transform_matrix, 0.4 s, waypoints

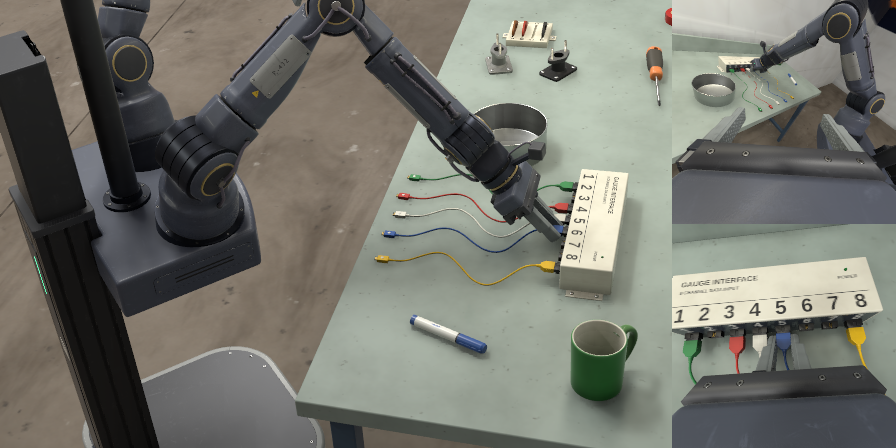R 573 -497 28, 46 -47 -76, -71 -71 1, 19. L 459 86 276, -11 -95 -31, -96 2 28, 110. Camera -383 -1727 1242, 32 73 -60, 88 -47 -9
right matrix: 0.538 -0.707 0.458 0.573 -0.533 -0.707 -0.465 -0.497 0.653 0.006 -0.757 0.028; gripper: 0.019
left matrix: 0.259 -0.959 -0.114 0.459 -0.326 0.025 -0.945 0.086 0.909 0.282 -0.306 0.276; gripper: 0.110

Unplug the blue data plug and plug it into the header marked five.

right matrix: 0.533 -0.708 0.463 0.573 -0.529 -0.706 -0.470 -0.497 0.660 0.006 -0.751 0.028; gripper: 0.000
left matrix: 0.259 -0.959 -0.114 0.460 -0.327 0.024 -0.945 0.085 0.909 0.282 -0.308 0.275
